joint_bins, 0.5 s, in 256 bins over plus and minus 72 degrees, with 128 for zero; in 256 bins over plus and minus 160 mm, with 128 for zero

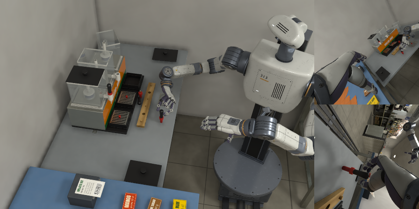R joints -39 23 55 109 -73 74 35, 308 -495 91, 86 -13 -50, 15 99 0, 34, tips 15 22 124, 24 71 125, 7 71 125, -10 41 66, -22 39 60. L joints 84 7 -42 69 97 -82 -30, 573 -88 458, 0 -36 -93, 0 93 -36, 96, tips 15 12 123, 21 -106 124, 4 -106 125, -13 -107 122, -28 -104 102. Torso joints 620. Base. Camera 1433 153 1527, -59 -35 -73, -52 85 1

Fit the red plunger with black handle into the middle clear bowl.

128 128 128 128 128 128 128 68 128 131 129 127 123 128 128 124 128 128 128 128 128 128 128 128 128 128 128 128 128 128 255 128 128 128 128 128 128 128 128 128 128 128 128 128 128 128 128 128 128 128
